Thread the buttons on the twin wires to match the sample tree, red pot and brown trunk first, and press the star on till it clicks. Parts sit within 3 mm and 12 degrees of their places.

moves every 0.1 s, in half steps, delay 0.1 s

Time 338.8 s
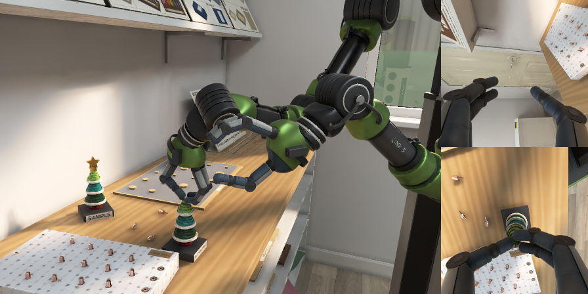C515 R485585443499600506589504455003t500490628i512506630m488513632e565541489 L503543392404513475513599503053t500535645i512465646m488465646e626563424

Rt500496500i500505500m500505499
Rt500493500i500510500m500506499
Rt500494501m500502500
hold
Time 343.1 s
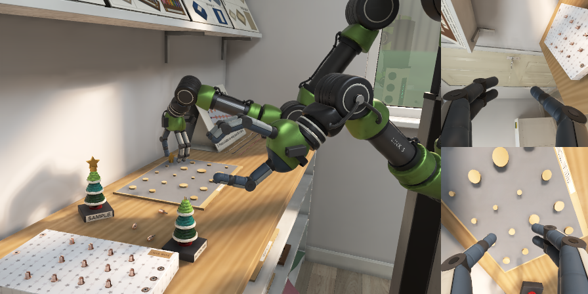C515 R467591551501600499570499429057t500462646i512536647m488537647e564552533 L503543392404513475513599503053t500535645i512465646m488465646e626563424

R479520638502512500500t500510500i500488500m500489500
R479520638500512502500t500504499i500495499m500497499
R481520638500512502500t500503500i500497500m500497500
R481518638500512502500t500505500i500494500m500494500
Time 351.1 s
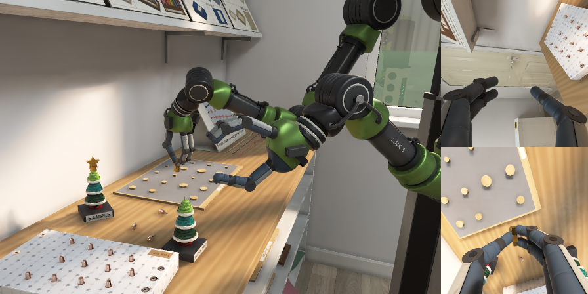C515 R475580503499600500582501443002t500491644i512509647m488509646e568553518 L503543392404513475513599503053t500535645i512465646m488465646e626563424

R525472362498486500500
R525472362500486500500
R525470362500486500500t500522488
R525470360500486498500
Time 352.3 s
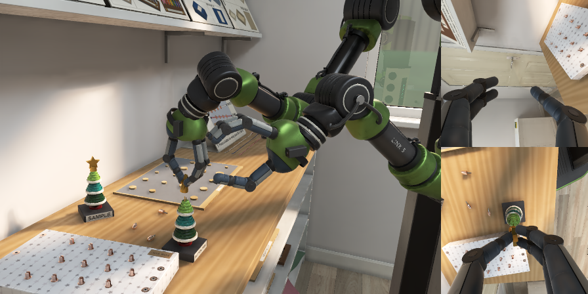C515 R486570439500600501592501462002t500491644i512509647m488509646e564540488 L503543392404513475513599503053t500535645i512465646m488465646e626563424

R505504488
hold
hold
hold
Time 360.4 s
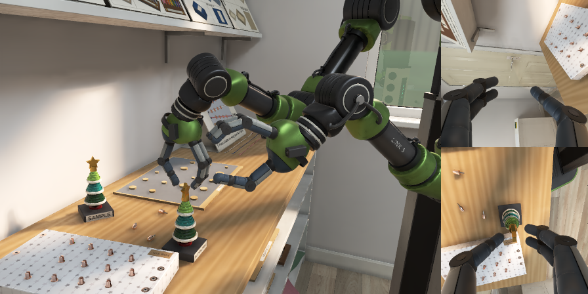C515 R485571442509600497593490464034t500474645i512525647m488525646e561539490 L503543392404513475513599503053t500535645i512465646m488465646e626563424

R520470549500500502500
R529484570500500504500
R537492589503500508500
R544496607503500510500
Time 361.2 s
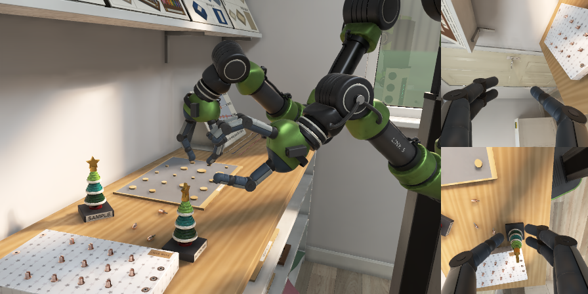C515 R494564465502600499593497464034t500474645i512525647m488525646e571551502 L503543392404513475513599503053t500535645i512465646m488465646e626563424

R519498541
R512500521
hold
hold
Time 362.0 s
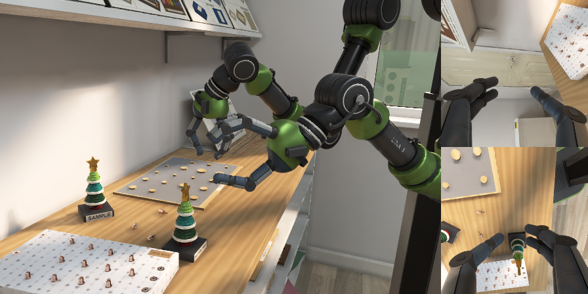C515 R498564474500600500593500464034t500474645i512525647m488525646e575555507 L503543392404513475513599503053t500535645i512465646m488465646e626563424

hold
hold
hold
hold
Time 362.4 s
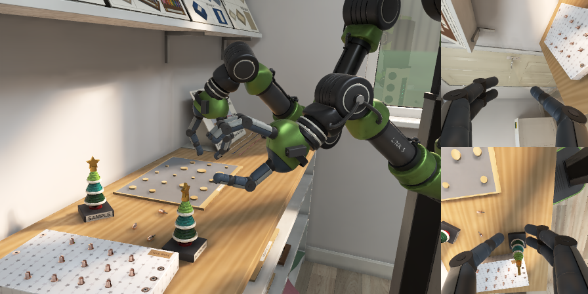C515 R498564474500600500593500464034t500474645i512525647m488525646e575555507 L503543392404513475513599503053t500535645i512465646m488465646e626563424

done
